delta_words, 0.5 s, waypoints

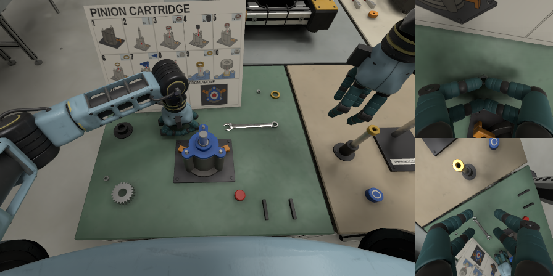R 285 327 260, -1 100 1, -49 0 -87, 34, tips 19 -25 131, 19 25 131, -19 25 131, -19 -25 131. L -85 548 337, 0 100 0, 98 0 21, 3, tips 19 9 108, 19 -10 108, -19 -6 108, -19 7 108. Base. Camera 544, 0 87 49, 100 0 0

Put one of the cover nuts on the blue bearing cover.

R right 0 tipaway 0 close 1t500500500i500500500m500500500r500500500 L up 41 tipaway 0 close 3t500496498i500506497m500506497r500495497 B500500500
